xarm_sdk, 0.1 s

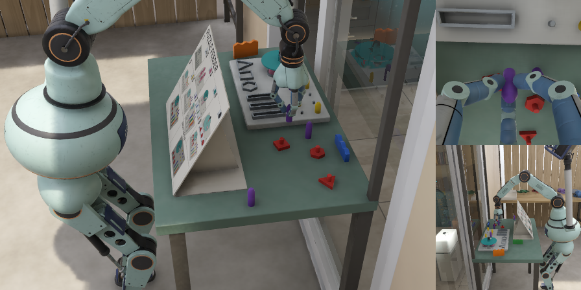R 541 -78 90, 0 -1 -100, 88 -48 0, 13, tips 0 -13 147, 13 7 146, -13 8 146. Base. Camera 219 -1295 978, 7 77 -63, 99 -12 -3
arm.set_servo_cartesian([541.5, -77.9, 89.9, 179.9, 0.6, 61.5])
arm.set_gripper_position(76)
arm.move_thumb(0.0, -13.0, 146.5)
arm.move_index(13.3, 7.4, 145.9)
arm.move_middle(-12.8, 7.6, 146.4)
base.move(0.0, 0.0, 0.0)

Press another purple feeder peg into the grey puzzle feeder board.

arm.set_servo_cartesian([571.4, -43.3, 90.0, 179.5, 0.3, 65.0])
arm.set_gripper_position(1)
arm.move_thumb(0.0, -3.9, 142.3)
arm.move_index(1.9, 1.1, 140.0)
arm.move_middle(-1.0, 0.3, 140.2)
base.move(-0.1, 0.2, 0.0)
